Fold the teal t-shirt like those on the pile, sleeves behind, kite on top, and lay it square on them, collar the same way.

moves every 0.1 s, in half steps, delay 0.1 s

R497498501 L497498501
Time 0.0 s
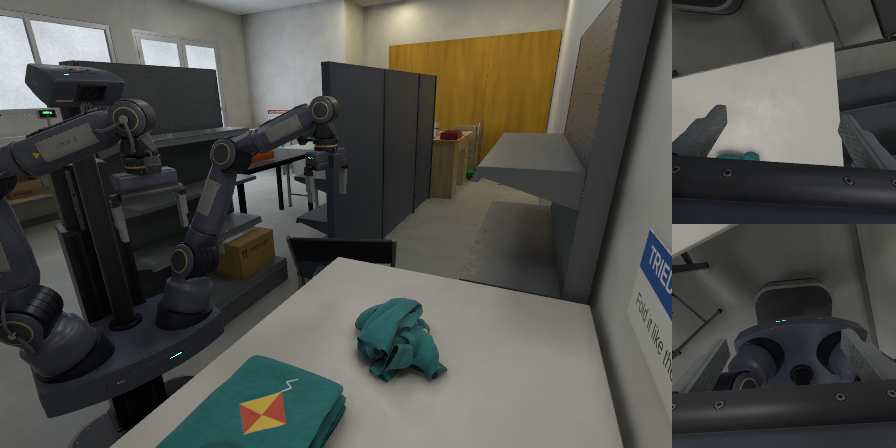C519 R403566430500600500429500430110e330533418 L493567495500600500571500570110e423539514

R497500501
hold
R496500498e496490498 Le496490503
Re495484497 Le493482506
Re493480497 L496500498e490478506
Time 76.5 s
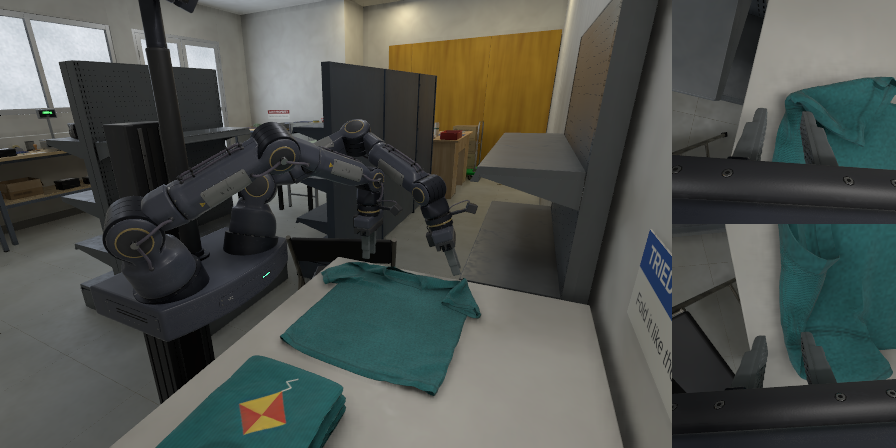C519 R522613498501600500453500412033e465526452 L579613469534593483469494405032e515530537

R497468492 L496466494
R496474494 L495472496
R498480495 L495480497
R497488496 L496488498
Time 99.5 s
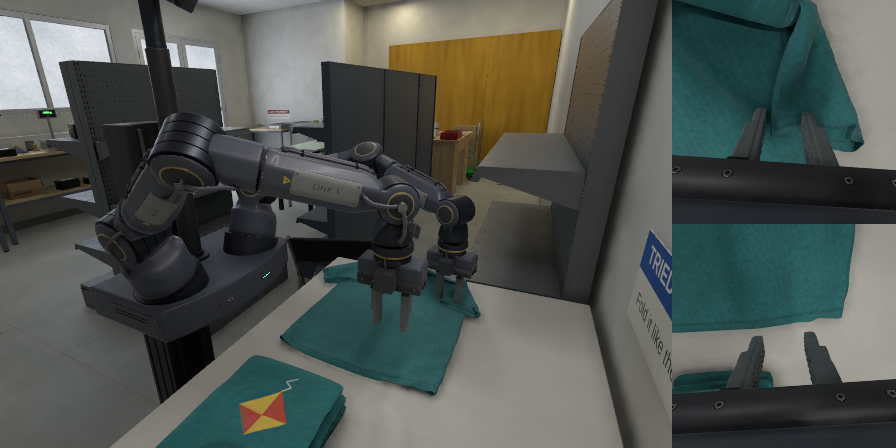C519 R522599388500600499588500453039e447518381 L568624449500600500579500439033e521545510

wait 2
L498500499
hold
L497502501
hold
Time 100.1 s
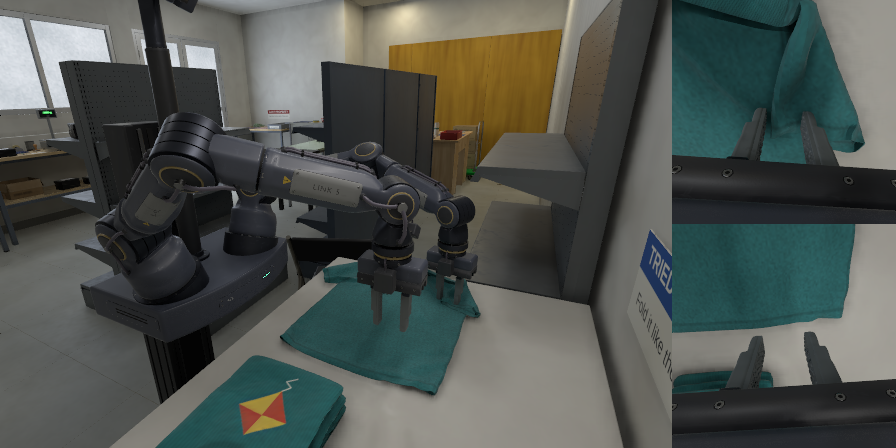C519 R522599388500600499588500453039e447518381 L568624449500600500579500439033e521545510

L497502501
hold
L498502499
hold
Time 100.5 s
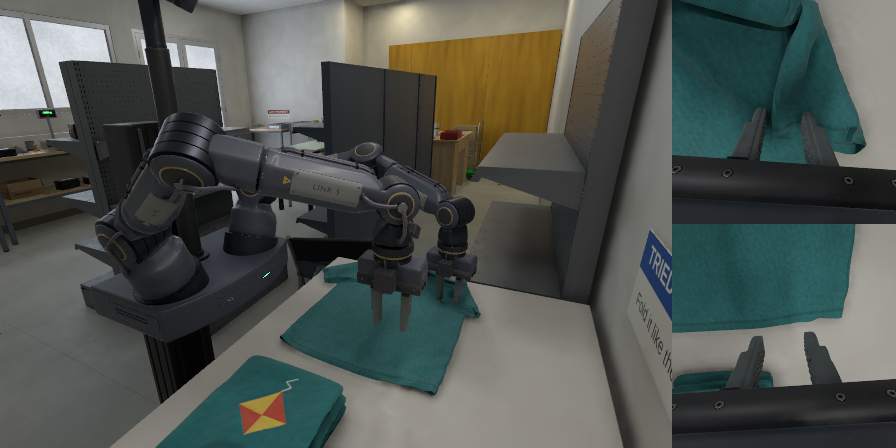C519 R522599388500600499588500453039e447518381 L567625449500600500579500439033e522545510

hold
hold
L497500501500500500490
hold
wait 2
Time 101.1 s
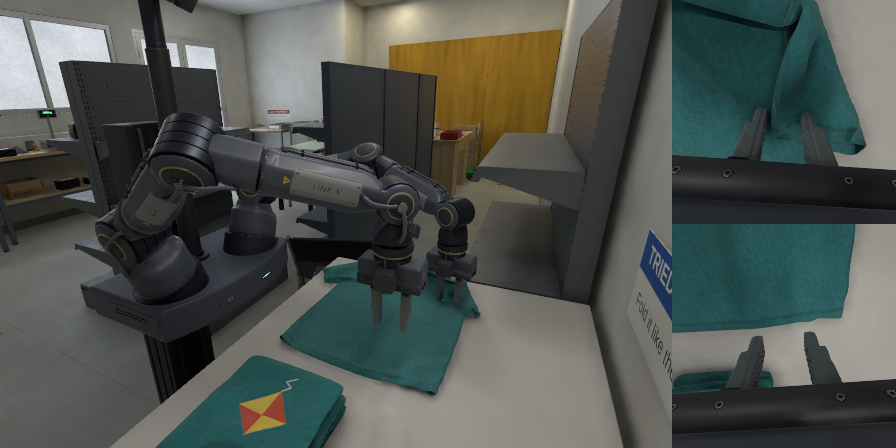C519 R522599388500600499588500453039e447518381 L568625449500600500579500439025e522546510

hold
L499502502
L499500502500500500490
L497500501
hold
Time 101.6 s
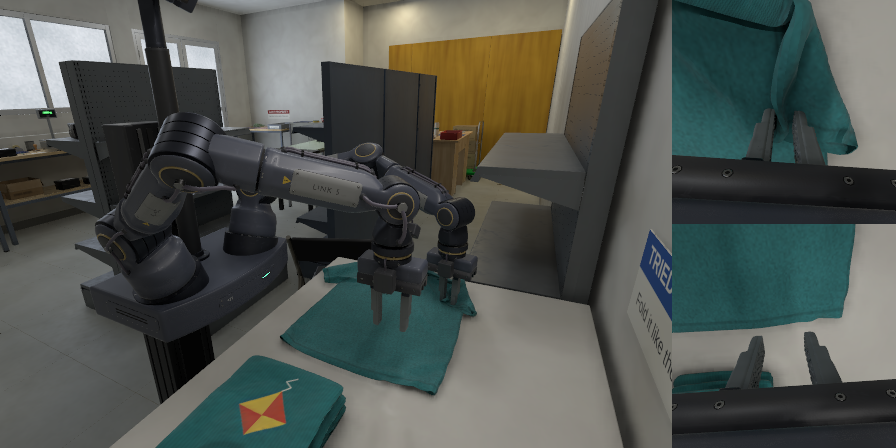C519 R522599388500600499588500453039e447518381 L568625449500600500579499439014e522546510

hold
L497500501500500500493
L497500501500500500493
L497502501500500500495
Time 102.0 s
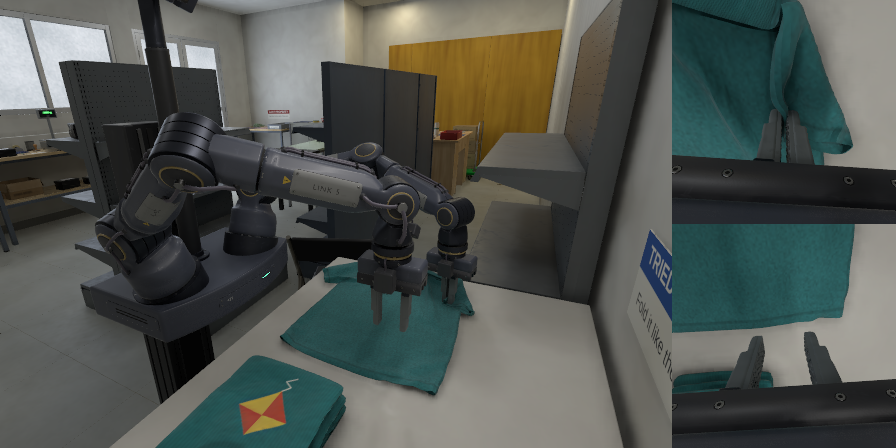C519 R522599388500600499588500453039e447518381 L568625449501600500579499439004e522546510

hold
L497500501
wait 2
L502494501500498500500
L504488500
L507482499499496497500
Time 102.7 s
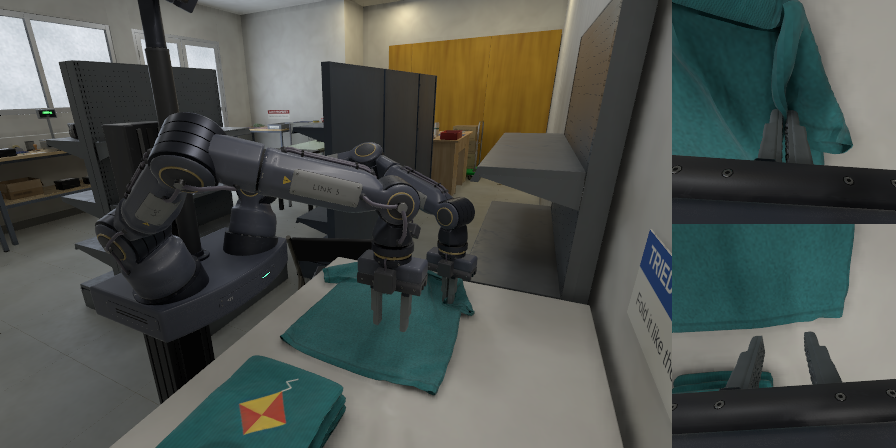C519 R522599388500600499588500453039e447518381 L568625449500600500579499439003e522545510

L510478498499494497500
L513474500499492497500
L516472499499490497500
L520472496495484496500
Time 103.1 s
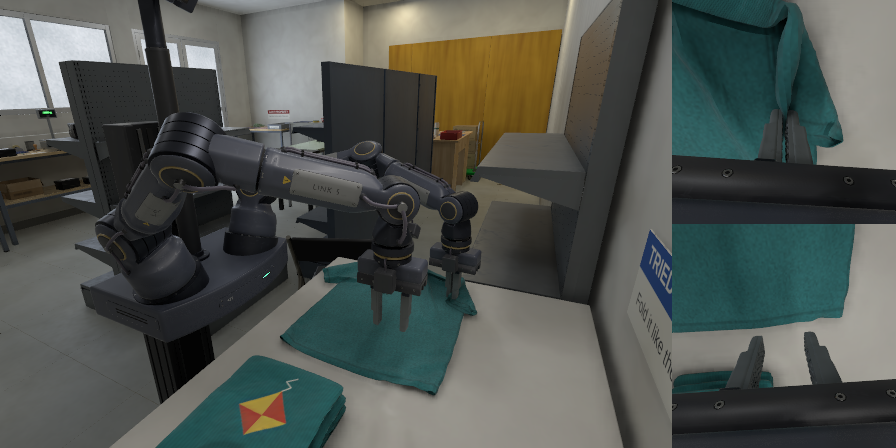C519 R522599388500600499588500453039e447518381 L570621449502600499582498443003e521544509

L522474495493480492500
L524476496492478489500
L524478496492476489500
L524482496492478489500
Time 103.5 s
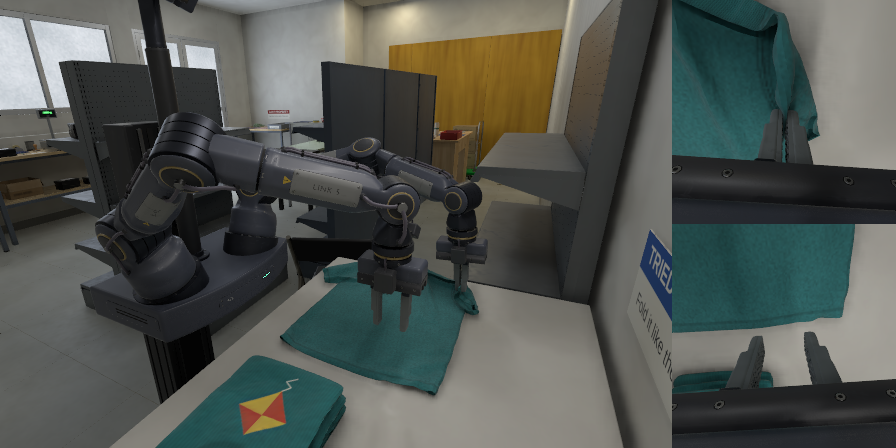C519 R522599388500600499588500453039e447518381 L575616448507600496589492454003e521542509

L520484496494482490500
L514488498496486494500
L510490498497490496500
L504494500
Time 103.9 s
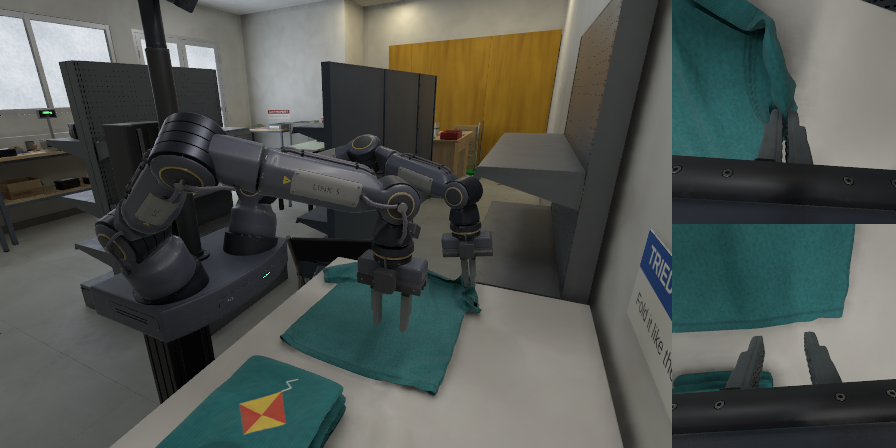C519 R522599388500600499588500453039e447518381 L580612447514599492593484468003e520540509

hold
hold
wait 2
R503500499500500500497 L501500498498496499500
R507504494 L506502496497492496500
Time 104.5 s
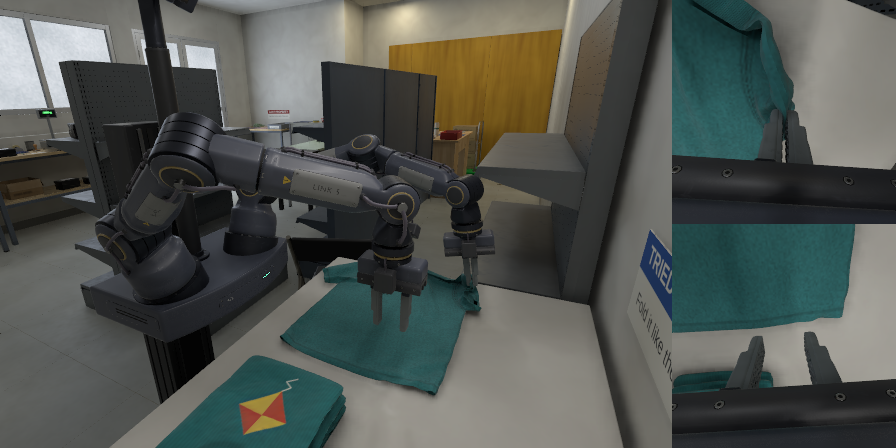C519 R522599388500600499588500453039e447518381 L581612447515599492594483470003e520540509

R512508493 L511504496495486496500
R515510492501500498500 L512502497494482495500
R518510491 L515502496490480493500
R520510490 L516504494490476493500
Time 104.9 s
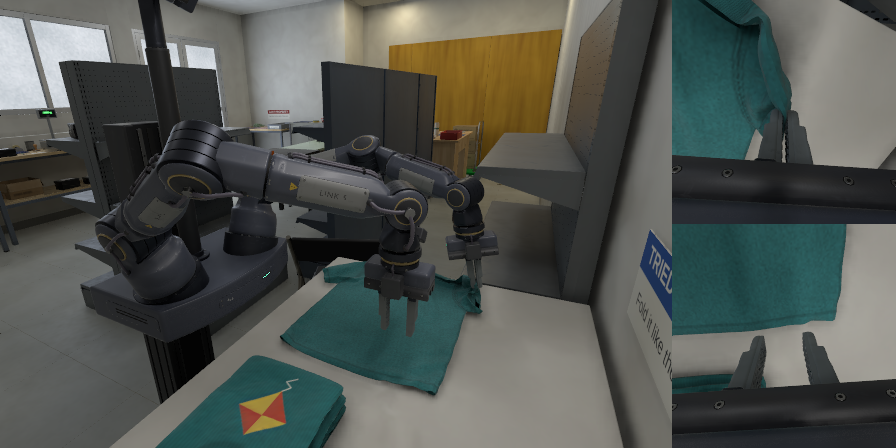C519 R525601387500600500588500453036e449521381 L584613446519598490596479481003e520540509

R523512489 L518506495489476495500
R522512486 L519506493489476495500e503516499
R521514488 L520506494488474492500
R520516490 L520508496488474492500
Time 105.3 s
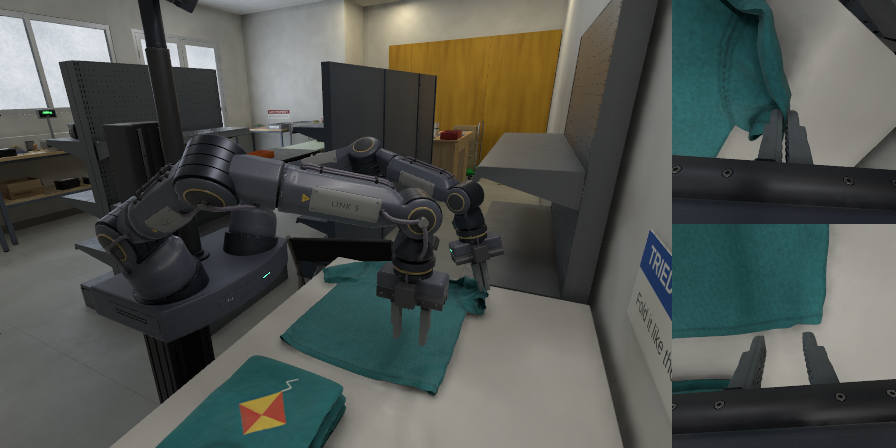C519 R531603384500600500588500453036e453526382 L588615444525596486597475500003e521542509

R520516490 L518510495487474494500
R519518489 L516514494488476497500
R518520491 L516516494486476496500
R515520492 L516516494486474496500
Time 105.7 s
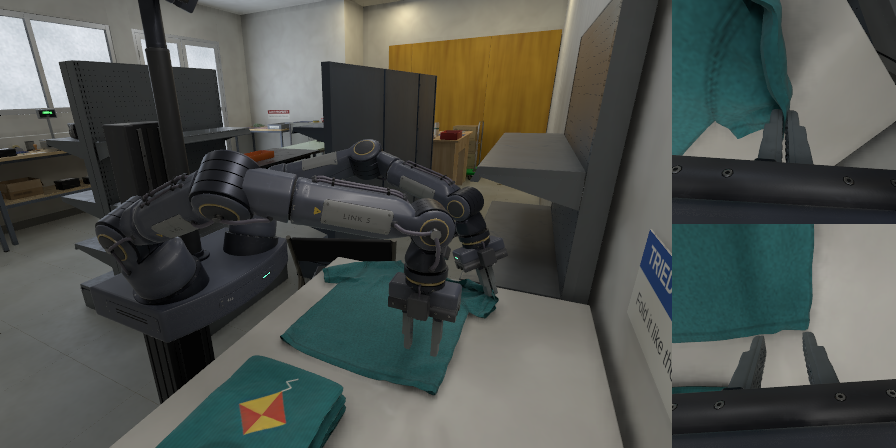C519 R535608382500600500588500453036e458532384 L592618443532593483594472521003e521543509

R512516493 L515514496488478497500
R510514494 L511512496490482498500
R509512495 L508510497493486497500
R506508496 L505506498496490498500
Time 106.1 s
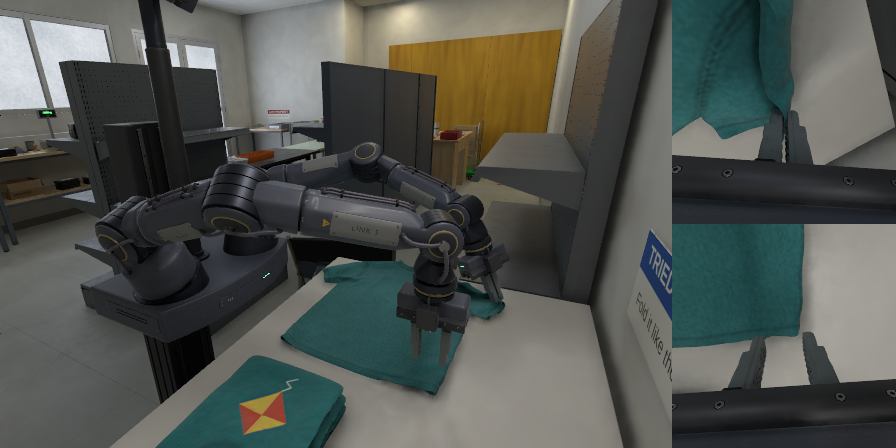C519 R538611380500600500588500453036e461537386 L596621442536591480589473538003e521545508

L501502498498496499500
R498500499
hold
hold
L499498502497500501500
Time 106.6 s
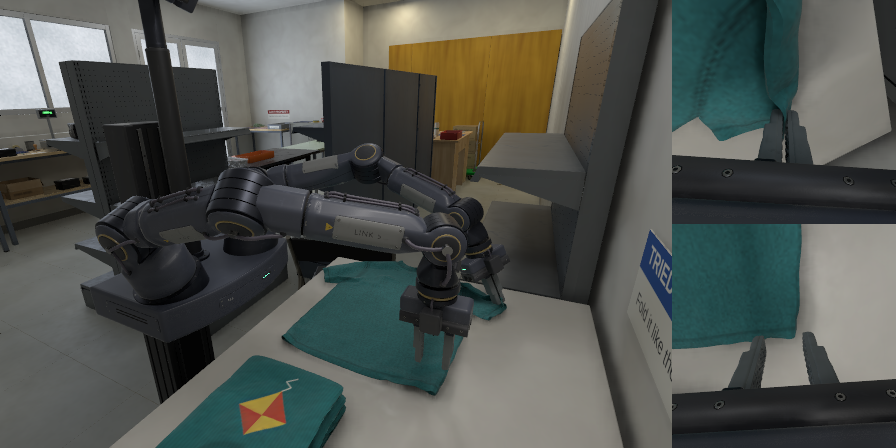C519 R539612380500600500588500453036e462539386 L596622442538591480587473540003e521546507

L498496504495498502500
L497498507491498505500
L497496507490500506500
L498496510488500507500
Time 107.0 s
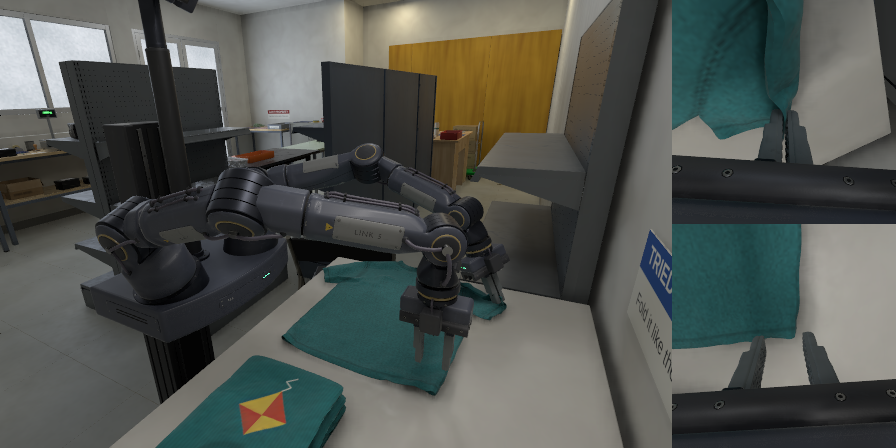C519 R539612380500600500588500453036e462539386 L596622442536591477587476542003e522546509

L498496510485500508500
L498496513485500508500
L498496513485498508500
L498496510484498510500
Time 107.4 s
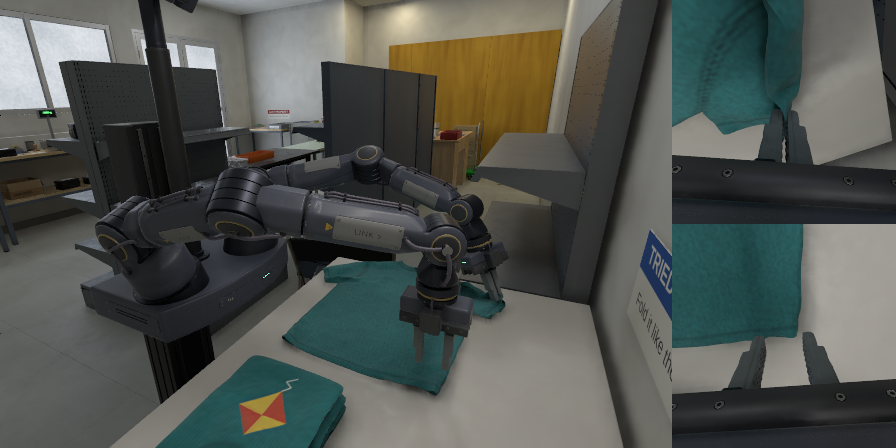C519 R539612380500600500588500453036e462539386 L596621445530590469589485544003e522548515

L496496509485500508500
L498496510488500507500
L498496508490500506500
L497498505493500506500
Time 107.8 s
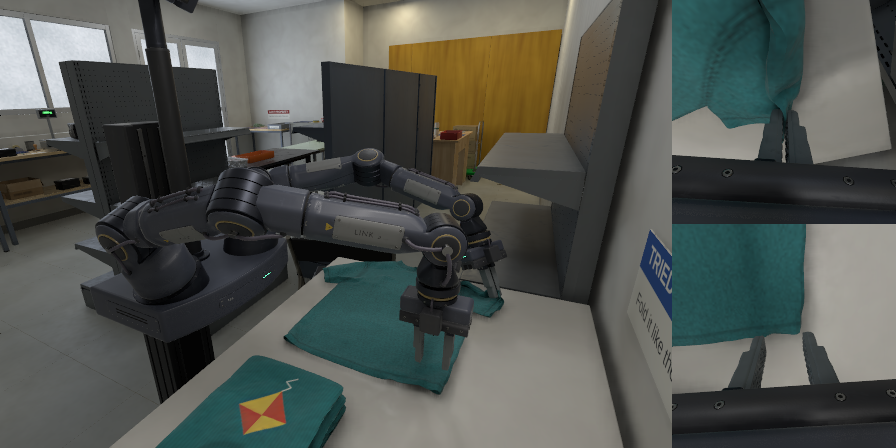C519 R539612380500600500588500453036e462539386 L596621447525588459589496545003e523551520

L496498503494500504500
hold
hold
hold
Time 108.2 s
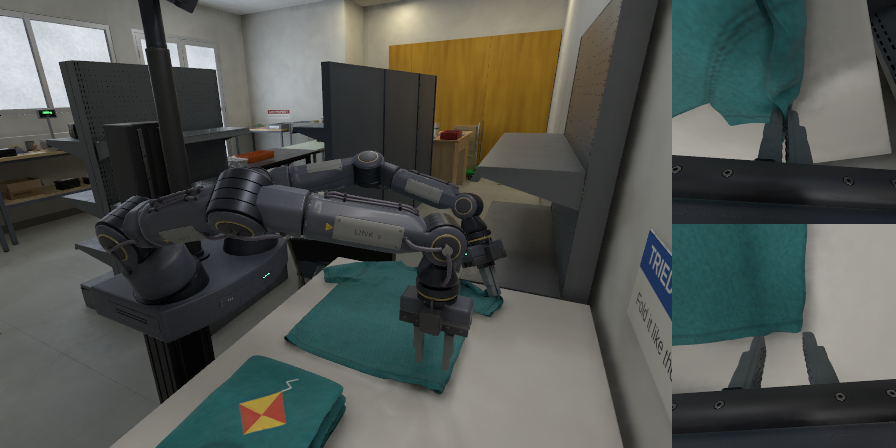C519 R539612380500600500588500453036e462539386 L596621448522587455589500545003e523553522

hold
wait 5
R498504499502500501495
R500510500
R503518499
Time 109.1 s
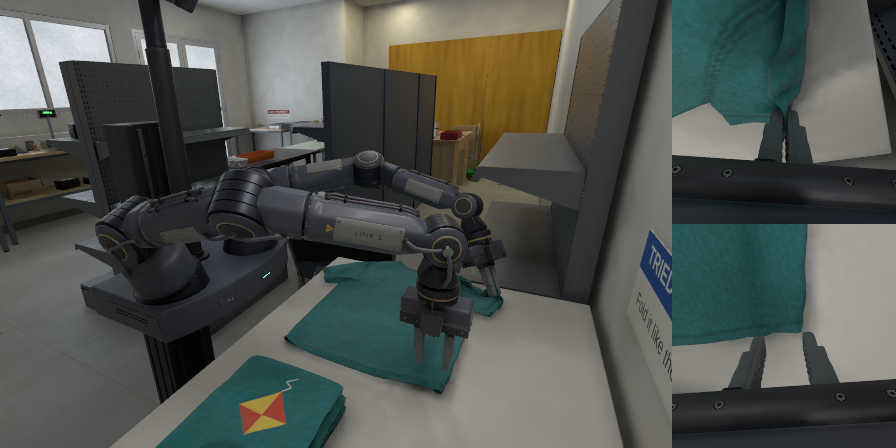C519 R539613380500600500588501453036e462539387 L596621448522587456589500545003e523553522

R504524500
R507530499
R507532499
R507532499
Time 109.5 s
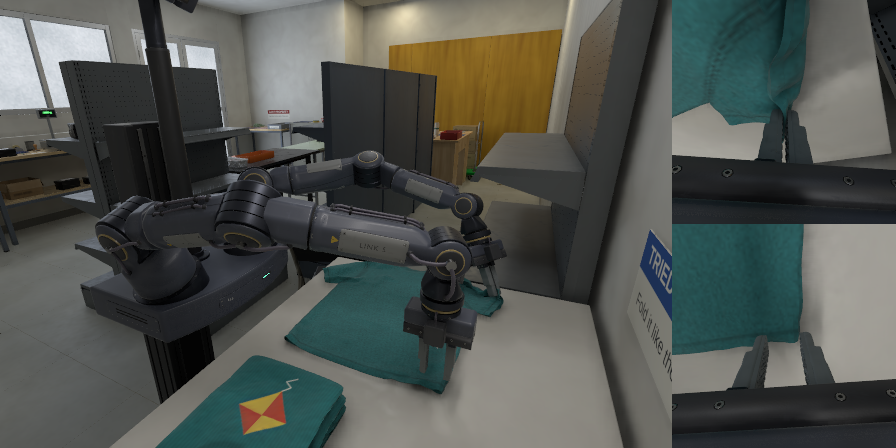C519 R541619379500600501588501453031e464544388 L596621448522587456589500545003e523553522

R504524500
R502516501
R500510500
R498504499
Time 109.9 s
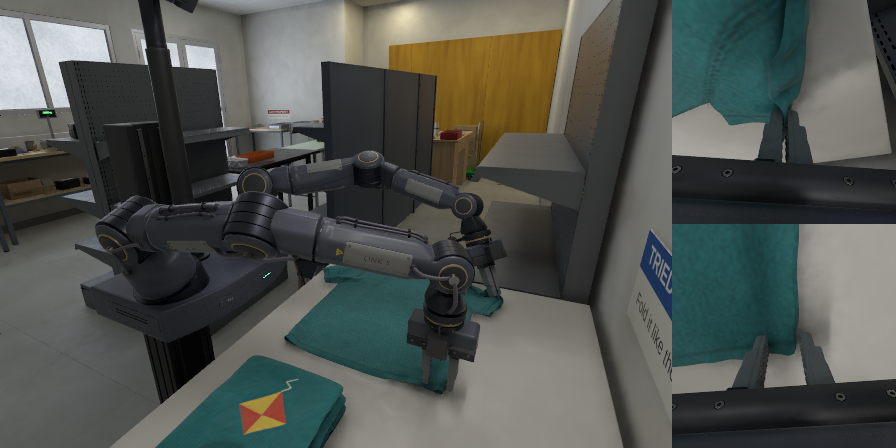C519 R543624379499600501588501453031e466549389 L596621448522587456589500545003e523553522

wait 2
R497498501
hold
R497500501
R497502501
R497502501
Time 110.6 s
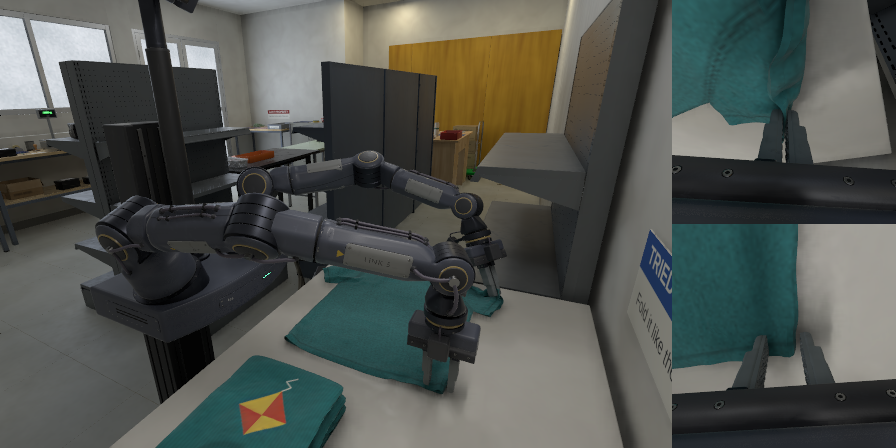C519 R543625379500600500588501453031e467550390 L596621448522587456589500545003e523553522

R496502500
R496502500
R496502498
R497504501
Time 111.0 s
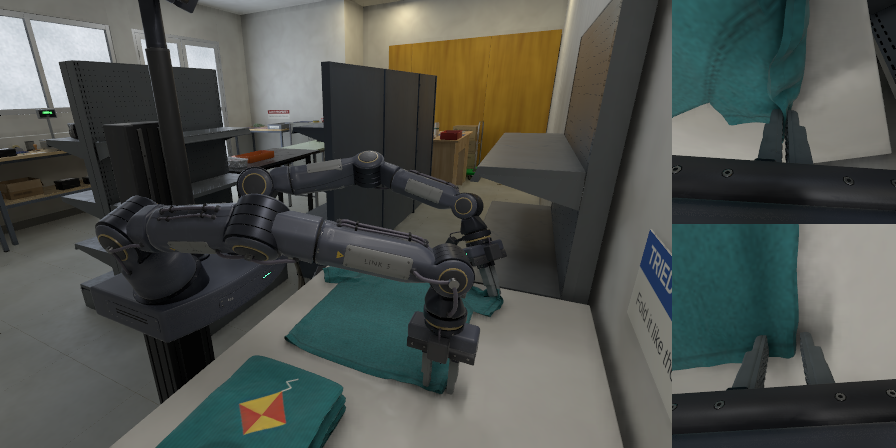C519 R543625379500600500588501453031e467550389 L596621448522587456589500545003e523553522

R497504501
hold
hold
R497502501501500498491
hold
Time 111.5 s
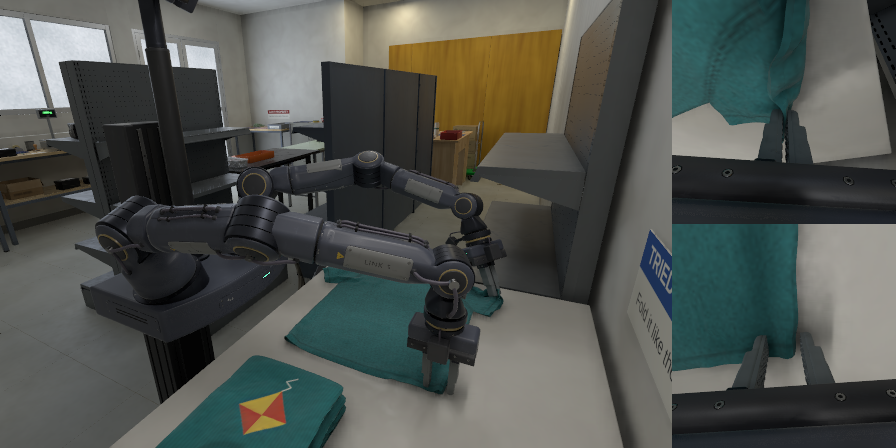C519 R543626379500600501588501453031e467550390 L596621448522587456589500545003e523553522

hold
hold
hold
hold
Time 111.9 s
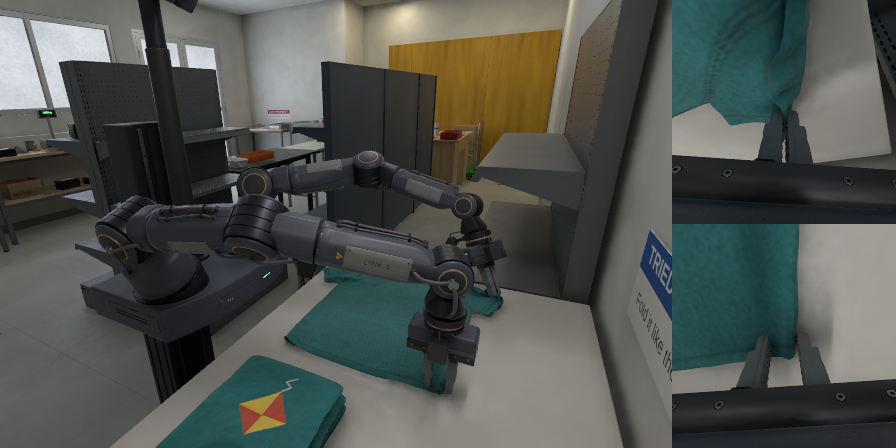C519 R543626379500600501588500453022e466550389 L596621448522587456589500545003e523553522

R497504501500500500490
R497502501500500500490
hold
hold
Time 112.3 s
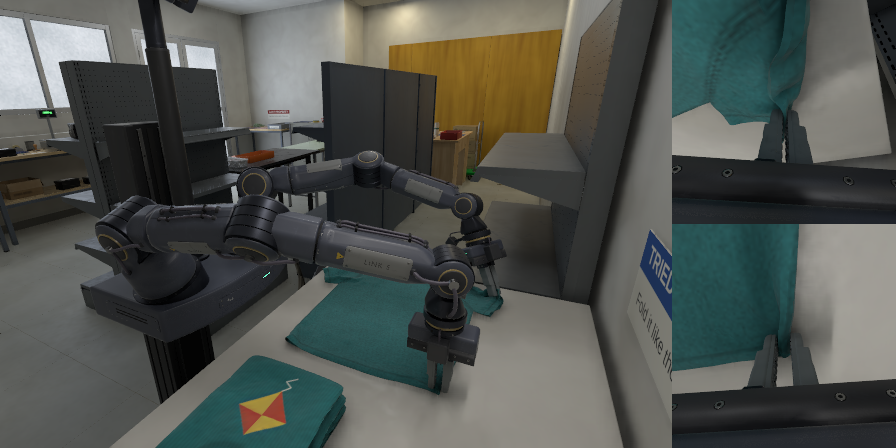C519 R543626379500600501588501453012e467550390 L596621448522587456589500545003e523553522

R496502500498500499494
R496502500498500499494
R498502499500500500494
hold
R497504501
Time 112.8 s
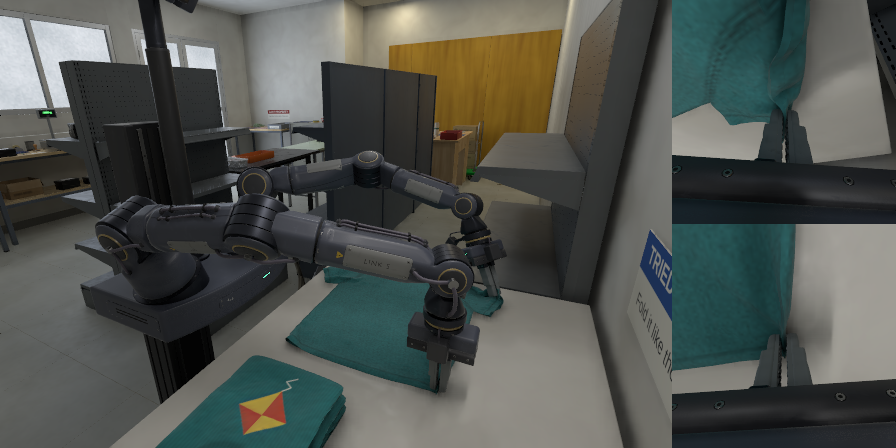C519 R543626379500600500588500453004e467550390 L596621448522587456589500545003e523553522

hold
hold
R496502500
hold
hold
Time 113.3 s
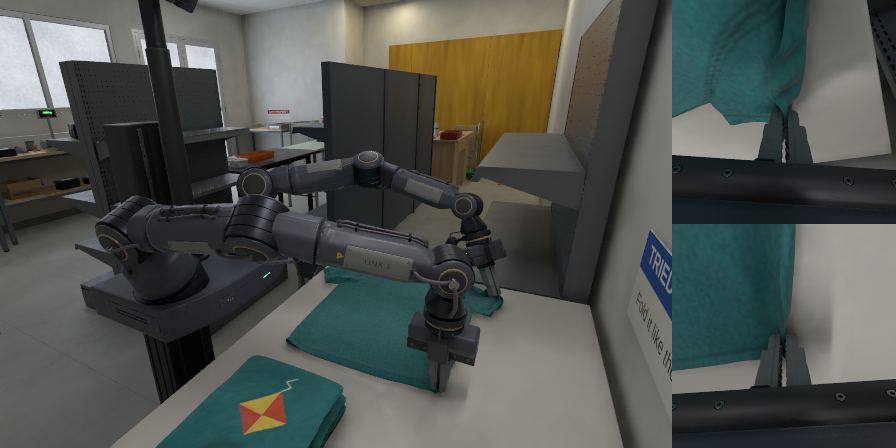C519 R543626379500600500588500453004e467550390 L596621448522587456589500545003e523553522

hold
R497504501
hold
hold
R496502500
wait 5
R497504501
hold
hold
R496502500
hold
hold
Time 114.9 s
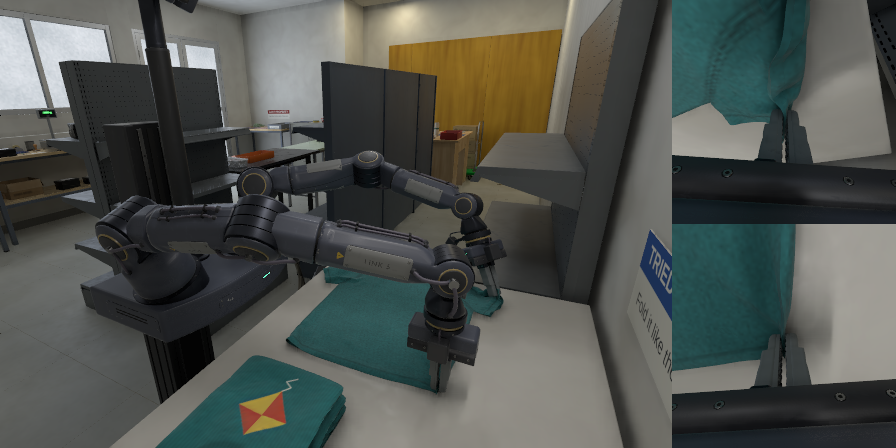C519 R543626379500600500588500453004e467550390 L596621448522587456589500545003e523553522

hold
hold
R497504501
hold
hold
R496502500
hold
hold
R497504501
hold
hold
R496502500
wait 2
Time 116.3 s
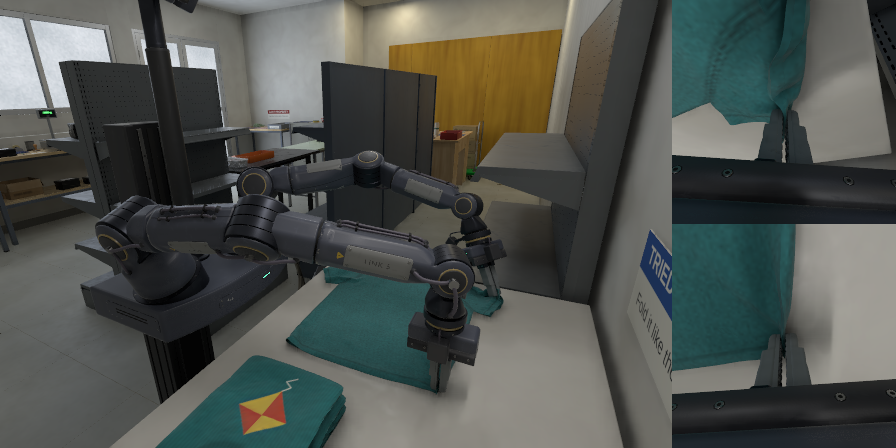C519 R543626379500600500588500453004e467550390 L596621448522587456589500545003e523553522

R497504501
hold
hold
R496502500
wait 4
R497504501
hold
hold
hold
R495500502499500497500 L498492499503502499500
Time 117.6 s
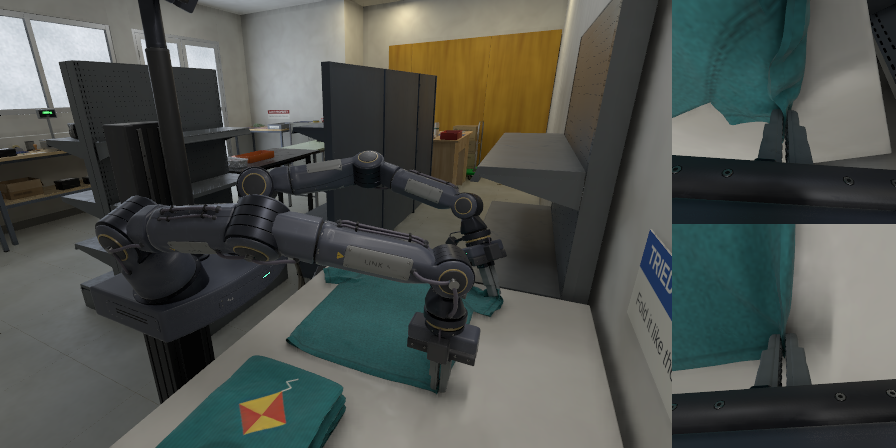C519 R543626379500600500588500453004e467550390 L596621448522587456589500545003e523553522

R495496502 L496484498504506497500
R493492501500500496500 L495476497505512498500
R493486501498500495500 L492472498508516497500
R493482501496498494500 L492468498509520495500
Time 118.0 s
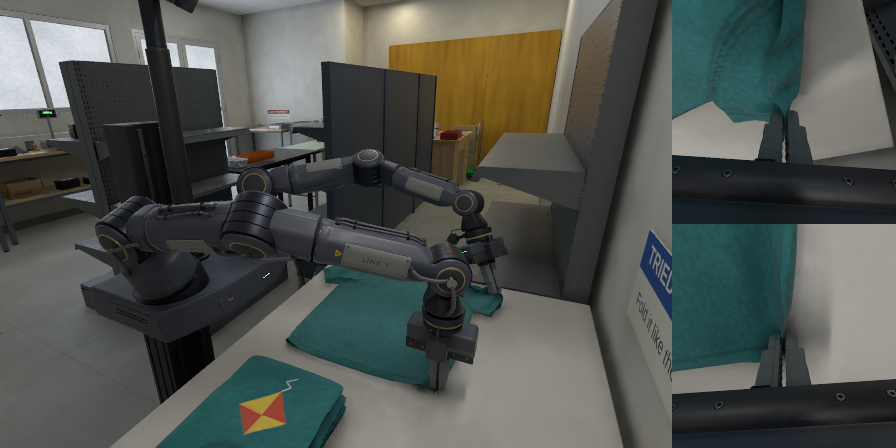C519 R542625379501600500588499453004e465548388 L596618447521588457591498541003e523551521

R493482501496498494500 L489466499512522494500
R492482503496500494500 L487464500512522494500e499490488
R491482505497500492500 L483464503511522496500
R489482504497500492500 L479464503511524496500
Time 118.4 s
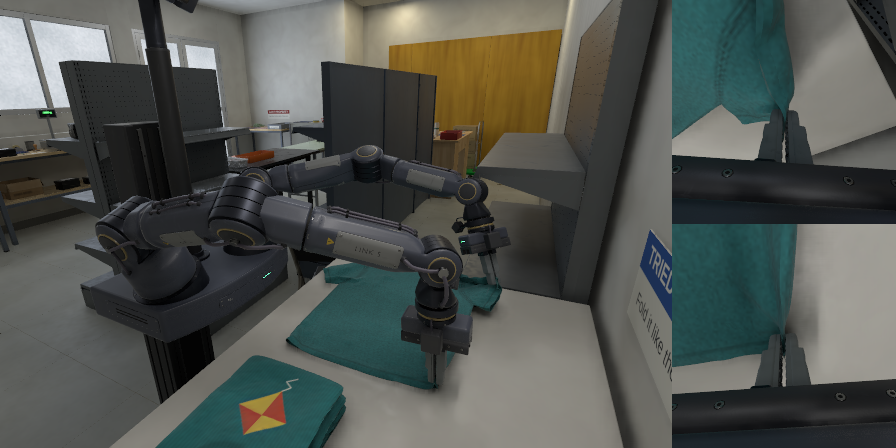C519 R541622380506600497589493454003e462541386 L594611447518590461596492526003e522548519

R488482503496500494500 L478464505512524494500
R488482506496500494500 L473466505512524494500
R488484507496500494500 L472468509511524496500
R486486507496500494500 L468470511511522496500
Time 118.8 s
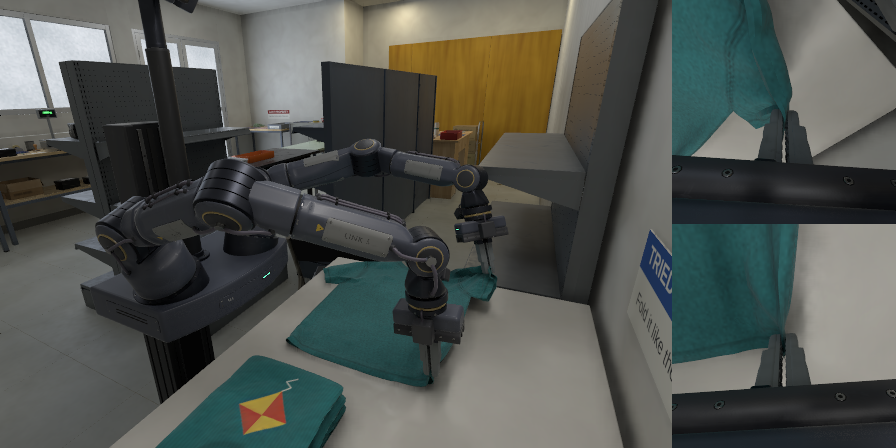C519 R540618381511599494588488454003e458534384 L590604448515593465599487508003e521543519

R484486506496500494500 L465472512512522494500
R483486508496500494500 L463474513512524494500
R483488508499500493500 L462476515511524496500
R483490508499500493500 L461480517511522496500
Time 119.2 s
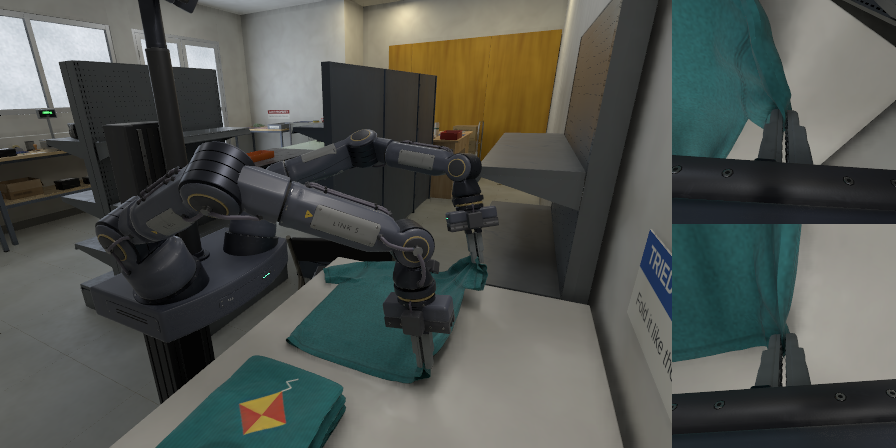C519 R537615382516598491587482455003e455528383 L583598451513595471598483490003e519536523

R481492507496500494500 L458482518511522496500
R482492509496500494500 L457486520511524496500e492484523
R482492509496500494500 L457488521511522496500
R482494509496500494500 L457492521511522496500
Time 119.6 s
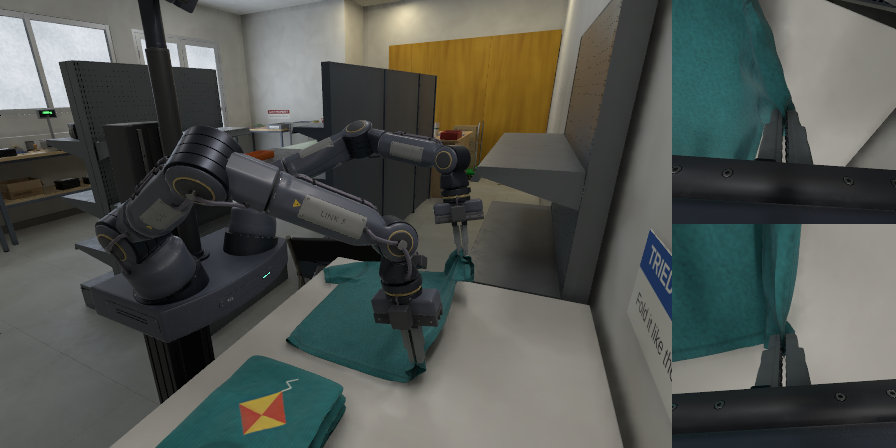C519 R533614384521597490586477455003e451522382 L575595455511596476594482472003e517531528

R480496508498500495495 L458494522511522496500
R480496508498500495500 L457496520507522494500
R483498508496500494500 L457498520503522495500
R482498509496500494500 L459502521500522496500
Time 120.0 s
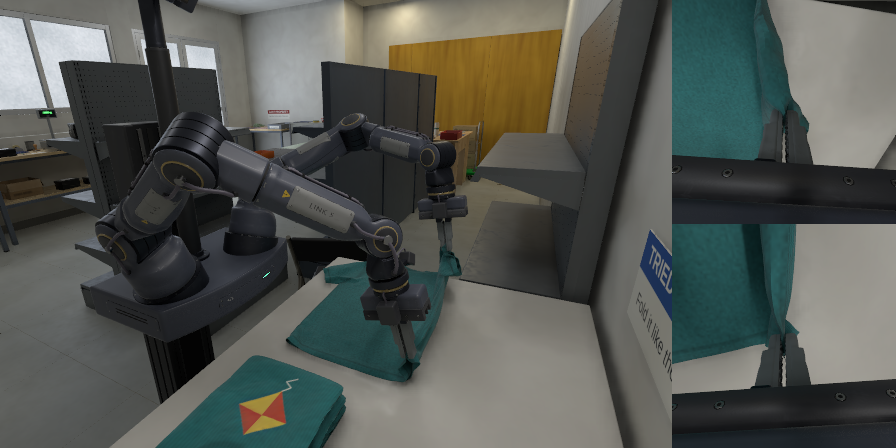C519 R530613386525596488585472455003e448518383 L566594459511597481588481456003e513526533

R482500509498500495500 L459504521498520495500
R482500509498500495500 L459506521496522494500
R483502508496500494500 L459508521496522494500e485500541
R483504508496500494500 L460512519495522496500
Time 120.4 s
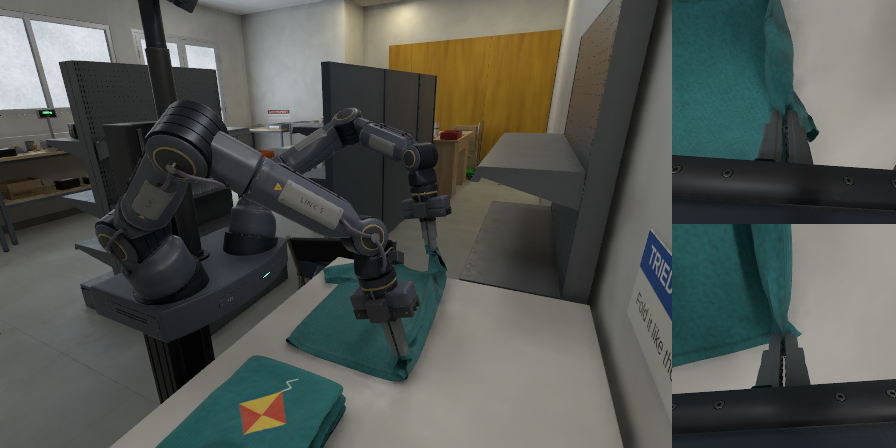C519 R527613388529595486584468456003e445514384 L558595464512597478578477443003e509522542

R483504508496500494500 L460514519495522496500
R484504506496500494500 L463516518496522494500
R483506508496500494500 L463518518496524494500
R484508506496500494500 L465522517496524494500
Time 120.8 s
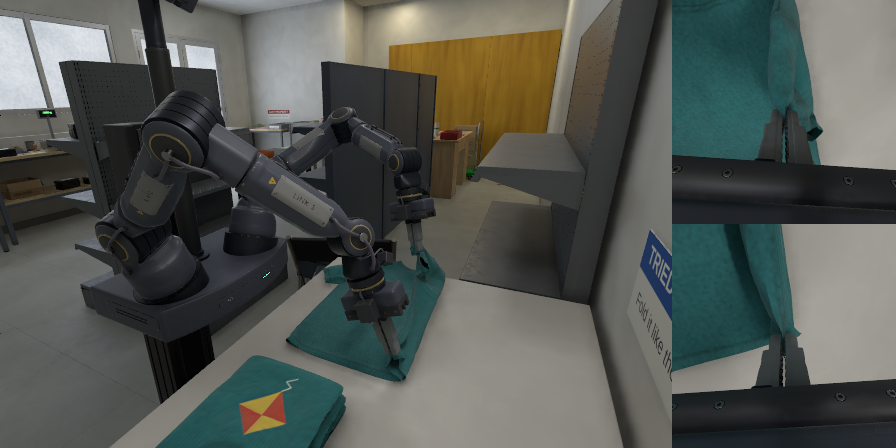C519 R523614389533593483582463457003e444511386 L550598468512595473567472431003e505522550

R486508507497500492500 L467524518496522494500
R487508505497500492500 L468526516496522494500
R486510507496500494500 L469528514496524494500
R487512505496500494500 L472532513496526494500
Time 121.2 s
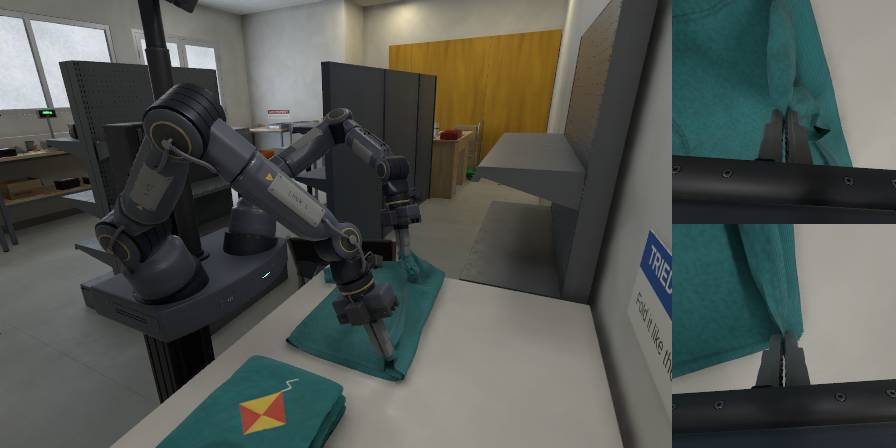C519 R521616391538591481580458458003e444508390 L543603471512594468553467422003e503523557

R488512506496500494500 L474532512495524496500
R491512505496500494500 L477534511496524494500e501534525
R491514505496500494500e512500517 L480538510496526494500
R492514503497500492500 L484538506496524494500
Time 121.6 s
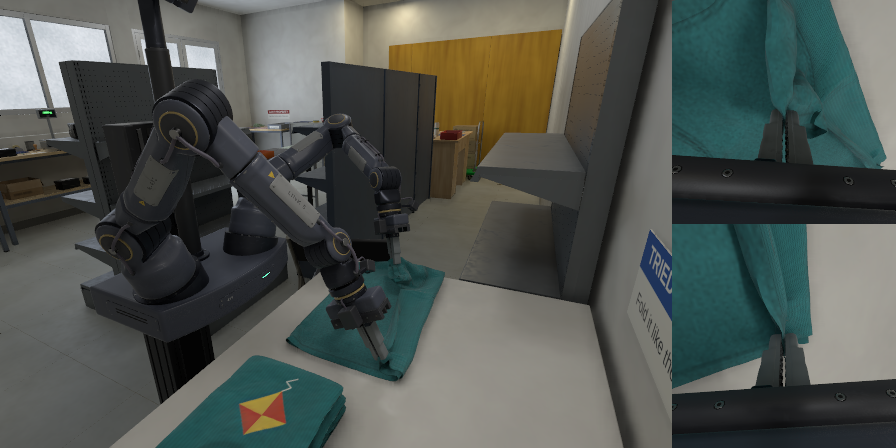C519 R519619392542588478578453459003e446506395 L538611474509593463536463415003e502529562

R493514501497500492500 L487534505496524494500
R496510500498500495500 L489530504496522494500
R496508500497500496500 L492526503496518494500
R496508500497500496500 L495522502497512496500
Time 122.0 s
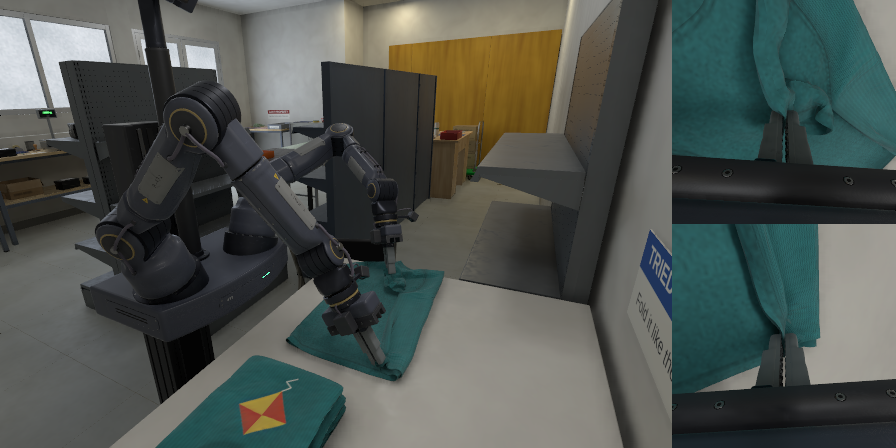C519 R518622392546586476576449460003e448507397 L535619476506591459519459411003e503536566

R497506501 L495516502499508497500
R497502501501500498500 L496508500
hold
L498498499
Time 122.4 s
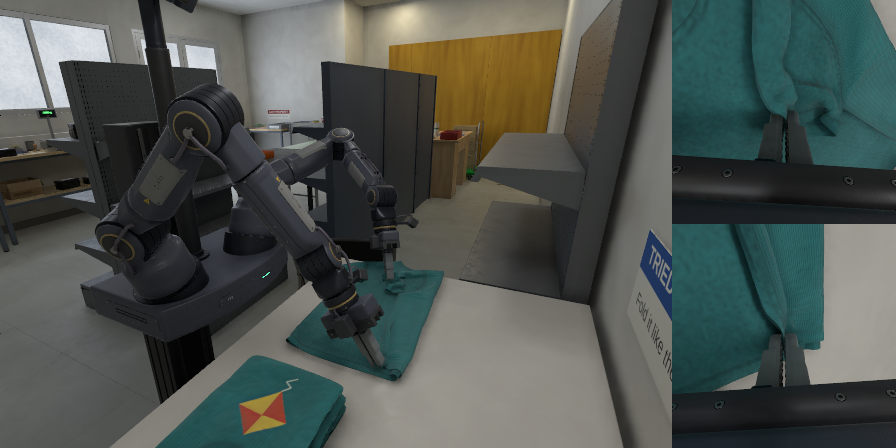C519 R517624393547585476575447461003e449508397 L535623476505590458512457410003e503539567

hold
hold
R498498499498500499515 L498496499500500500515
R498496499 L498494499
R498494499 L498494499
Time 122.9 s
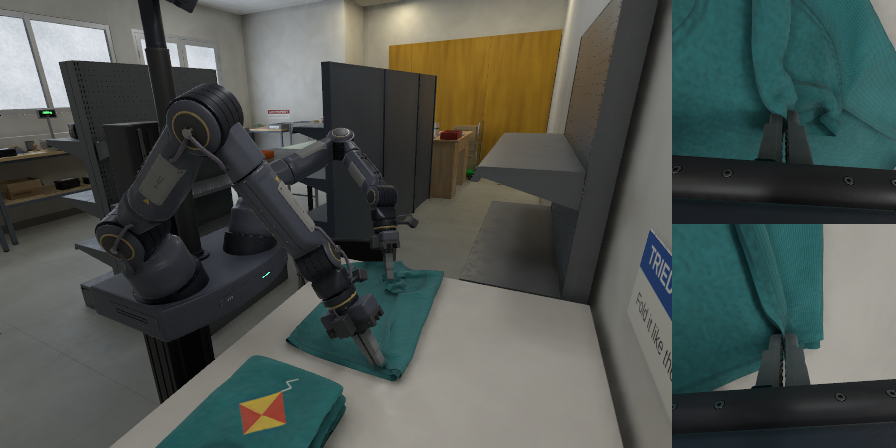C519 R517623393547585475575447461003e449507397 L535622476505590458512457410003e503539567

R498494499e498496508 L498494499
Re501498507
hold
hold
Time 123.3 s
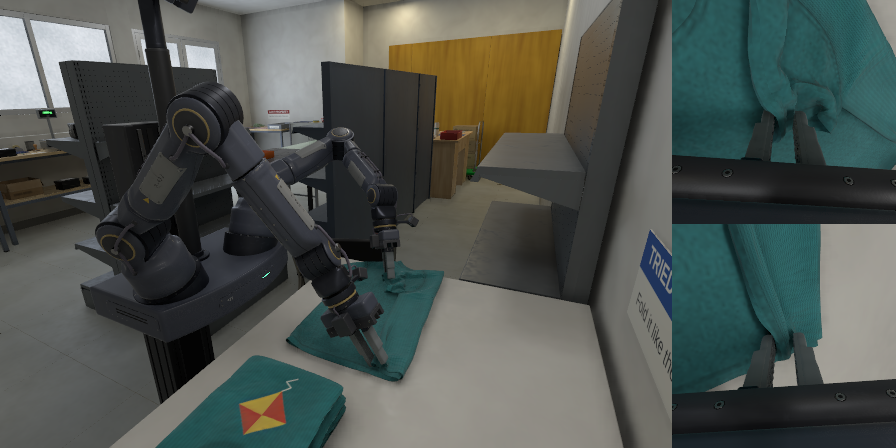C519 R517623393547585475575447461018e448507398 L535622476505590458512457410018e503539567

hold
hold
R489492504502500501504 L494490508500500500504
R481484507 L491482518
R475478510 L487476523
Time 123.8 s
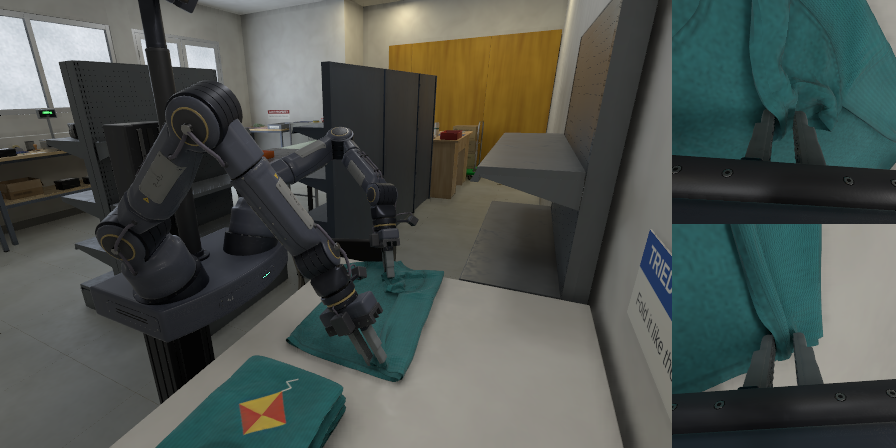C519 R516622393547585476575447461018e448506398 L534620477505590458512457410018e502538568

R474478512501500498509 L486476524500500500513
R472478513502500501500 L483476521502494501500
R469478514504502506500 L480476519505488504500
R469480514505500509500 L477478516507480508500
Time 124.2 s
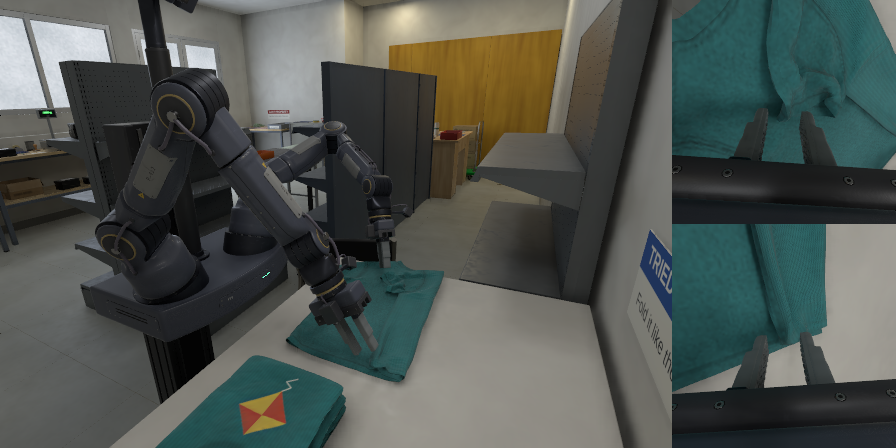C519 R511617396546585477576448460031e443502399 L531616482506591459515458410031e497534572

R469484514506500512500 L475482510509476509500e489464490
R469486514506500512500 L473486505509474509500
R469486514506500512500 L472486502508474511500
R469486514506500512500 L472486502510472511500
